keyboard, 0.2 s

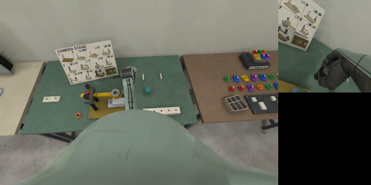R -72 822 576, 0 100 0, 12 0 99, 34, tips 19 28 148, 31 81 150, 8 81 149, -13 51 68. Base. Camera 942, 0 87 49, 100 0 0

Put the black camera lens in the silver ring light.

> a14 r39 s25 x15 thumb 0 3 0 index 0 -1 0 middle 0 -2 0 ring 0 1 0
